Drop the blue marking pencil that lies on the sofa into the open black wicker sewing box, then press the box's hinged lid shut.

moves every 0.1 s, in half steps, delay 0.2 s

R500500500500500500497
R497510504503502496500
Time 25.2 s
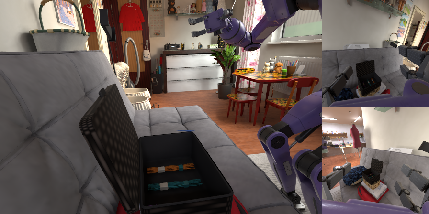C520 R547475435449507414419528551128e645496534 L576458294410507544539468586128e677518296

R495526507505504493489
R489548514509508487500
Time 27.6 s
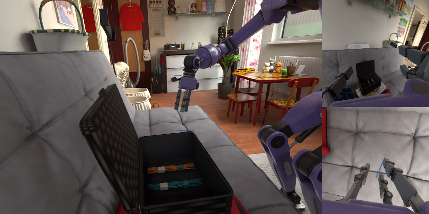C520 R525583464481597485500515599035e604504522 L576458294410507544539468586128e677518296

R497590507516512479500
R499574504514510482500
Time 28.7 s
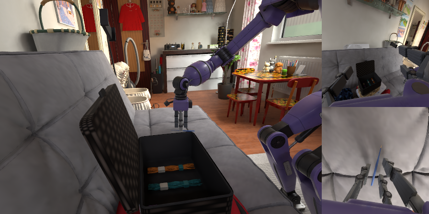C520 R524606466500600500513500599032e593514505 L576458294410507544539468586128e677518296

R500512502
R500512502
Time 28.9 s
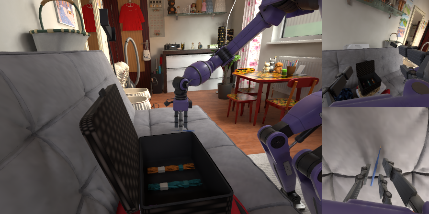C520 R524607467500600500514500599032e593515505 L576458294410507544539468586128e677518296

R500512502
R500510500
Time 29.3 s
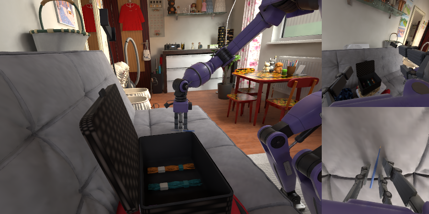C520 R524609467500600500513500599032e593515504 L576458294410507544539468586128e677518296

R500512502
R500500500500500500497
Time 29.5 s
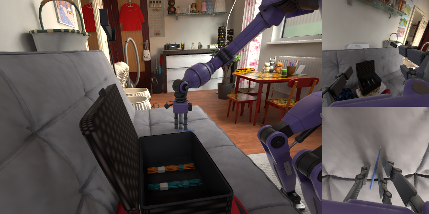C520 R524610467500600500513500599032e593516504 L576458294410507544539468586128e677518296

hold
hold
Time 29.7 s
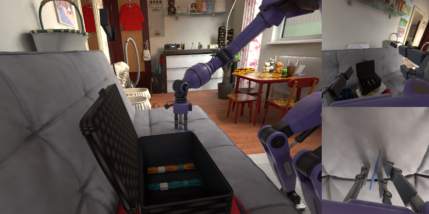C520 R524610467500600500513500599032e593516504 L576458293410507544539468586128e677518296

hold
hold
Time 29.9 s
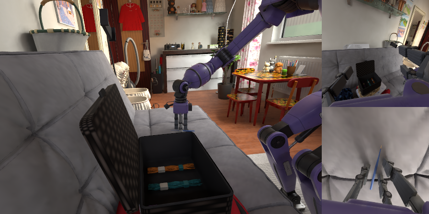C520 R524610467500600500513500599032e593516504 L576458294410507544539468586128e677518296

hold
R500502502
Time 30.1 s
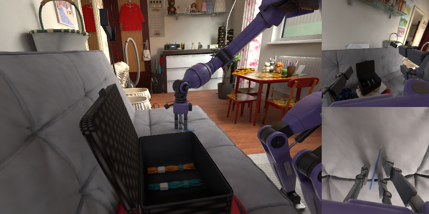C520 R524610467500600500513500599029e593516504 L576458294410507544539468586128e677518296

R500506502500500500490
R500506502500500500490
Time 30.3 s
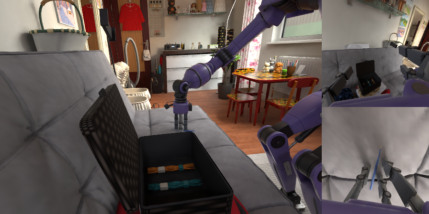C520 R524610467500600500513500599029e593516504 L576458294410507544539468586128e677518296

R500506500500500500478
hold
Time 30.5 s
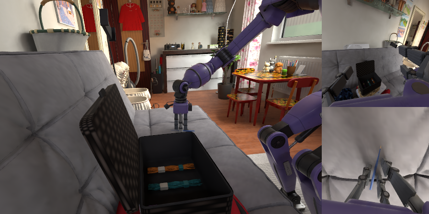C520 R524610467500600500513500599019e593516504 L576458294410507544539468586128e677518296

hold
hold
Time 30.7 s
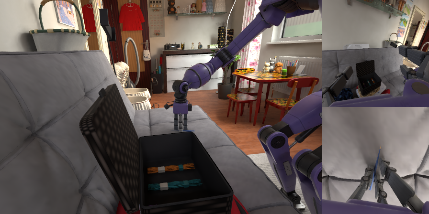C520 R524610467500600500513500599007e593516503 L576458294410507544539468586128e677518296

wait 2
R500484498500498502500
R501462496501492504500
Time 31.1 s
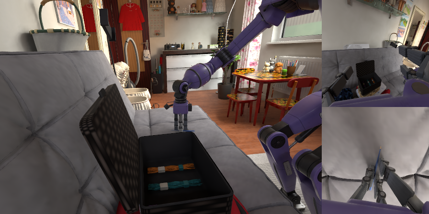C520 R524611467500600500514500599007e593516503 L576458294410507544539468586128e677518296

R497442481502484509500
R495432462504476511500
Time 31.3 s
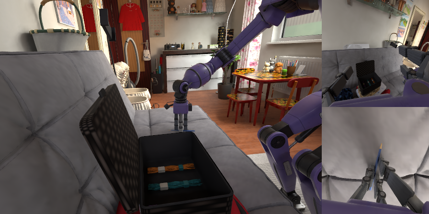C520 R524609467500600500513500599007e593515504 L576458294410507544539468586128e677518296

R491430449506470513500
R490432443506468513500
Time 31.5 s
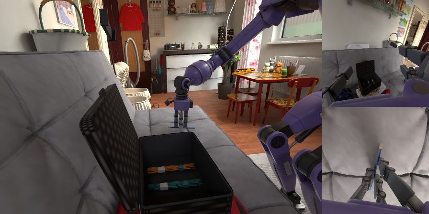C520 R524601464495600501505499600007e593512508 L576458294410507544540468586128e677518296

R491434441506468513500
R491436441505468515500
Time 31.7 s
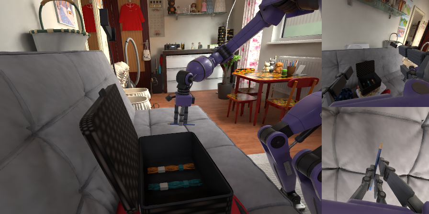C520 R523595460490600502496497600007e593511509 L576458294410507544540468586128e677518296

R489436441505468515500
R491436439505468515500
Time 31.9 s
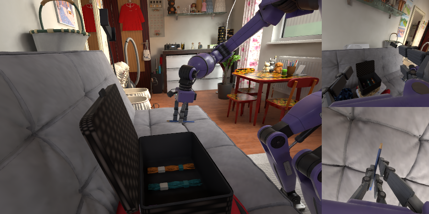C520 R522586452483599503481494598007e590508509 L576458294410507544539468586128e677518296

R491434439505468515500
R491436439505468515500
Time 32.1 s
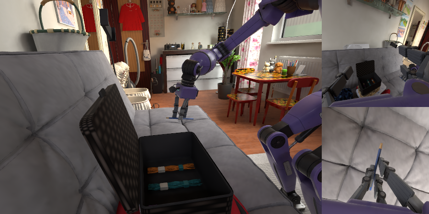C520 R521579445477597503470490595007e587507508 L576458294410507544539468586128e677518296

R489438439505468515500
R491440439504466513500
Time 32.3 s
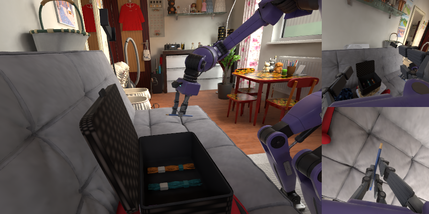C520 R520572439470596502459486590007e584505507 L576458294410507544539468586128e677518296

R493444440506466513500
R493448440505468515500
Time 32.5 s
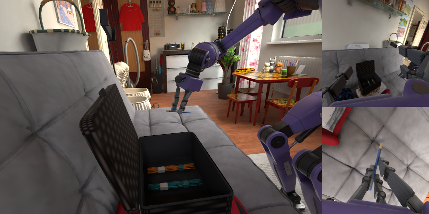C520 R519565432465594500449481584007e581504505 L576458294410507544539468586128e677518296

R493452440505468515500
R493454440505468515500
